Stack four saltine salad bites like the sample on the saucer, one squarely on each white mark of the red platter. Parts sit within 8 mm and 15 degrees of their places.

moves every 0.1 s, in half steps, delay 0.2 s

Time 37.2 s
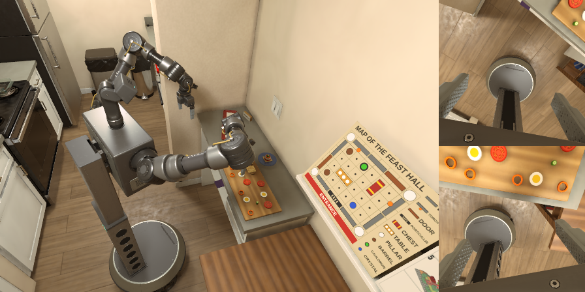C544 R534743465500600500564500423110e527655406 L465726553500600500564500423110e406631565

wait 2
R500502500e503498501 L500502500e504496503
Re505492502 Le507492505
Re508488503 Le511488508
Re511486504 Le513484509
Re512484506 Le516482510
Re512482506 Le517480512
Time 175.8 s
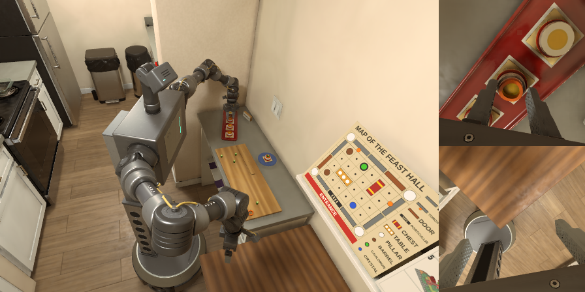C544 R526743361500600500481500402110e483646327 L538796638500600500591500541039e493688617

L509478413
L511484395
L514492387
Re500500500 L513498385e529494491
L512502386
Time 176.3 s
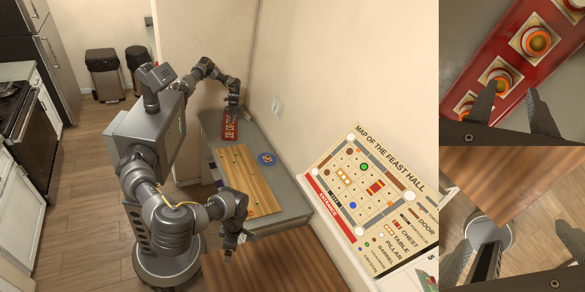C544 R526743361500600500481500402110e483646327 L540790618501600500591499541039e489685619

L512498387
L510500387
L512500386
L513500385
L513500385
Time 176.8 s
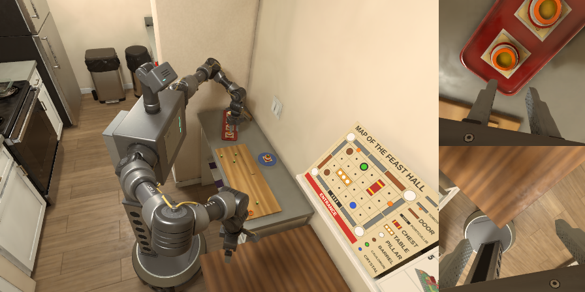C544 R526743361500600500481500402110e483646327 L543790591500600500591500541039e499685615

L512500386
L512500386e581506441
L512500386e582506434
L512500386e579508429
L512500387e575510422
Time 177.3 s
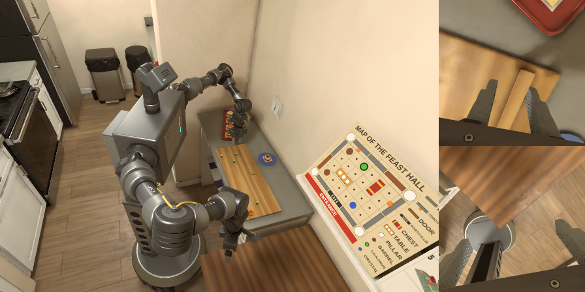C544 R526743361500600500481500402110e483646327 L546790558500600500591500541039e518687604

L512498387
L512500386
L512500386
L512500386
L513498385
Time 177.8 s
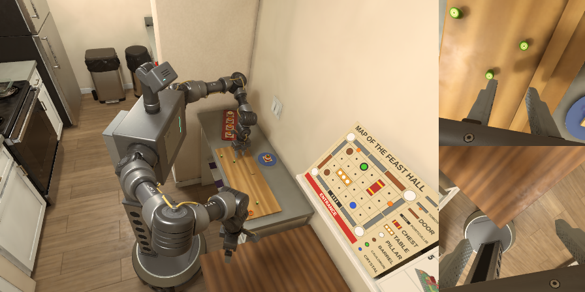C544 R526743361500600500481500402110e483646327 L549790531500600500591500541039e537690582

L512500386e546504392
L512500386
L512498386
L512498386
L512500387
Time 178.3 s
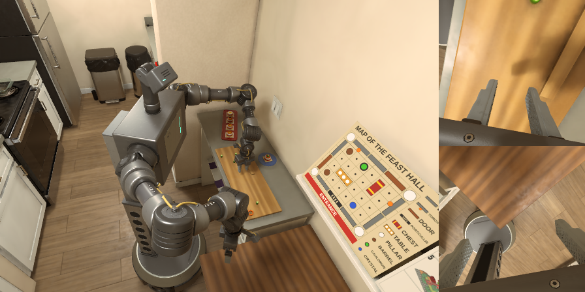C544 R526743361500600500481500402110e483646327 L553790498500600500591500541039e550692555

L512500387
L512500386
L512500386
L512500387
L511502388
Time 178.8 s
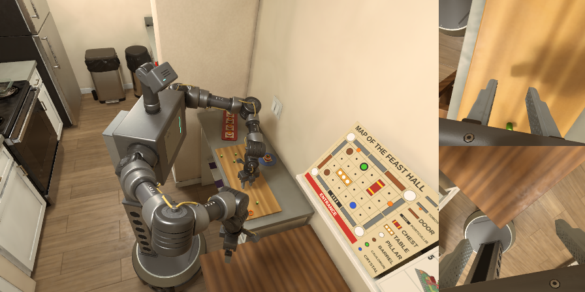C544 R526743361500600500481500402110e483646327 L556790468500600500591500541039e553694526

L511506395
L510510404
L509512422
L506512444
L504506471
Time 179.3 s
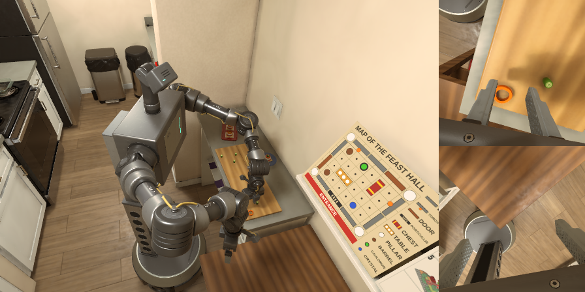C544 R526743361500600500481500402110e483646327 L559792441500600500591500541039e547697497

hold
L501500502
hold
hold
hold
